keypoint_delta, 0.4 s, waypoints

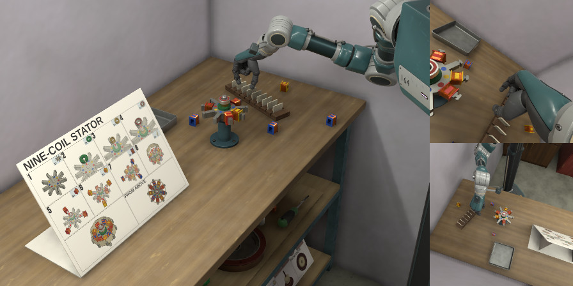R 88 931 1741, -2 100 -2, -77 0 63, 21, tips 15 22 124, 15 72 126, 7 43 74, -10 40 66, -22 40 59. Base. Camera 1858, -1 55 83, 100 1 0

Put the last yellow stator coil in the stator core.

R546519560489499487515500518t501499500i500500500m500500500r500500500l500500500 B500500500
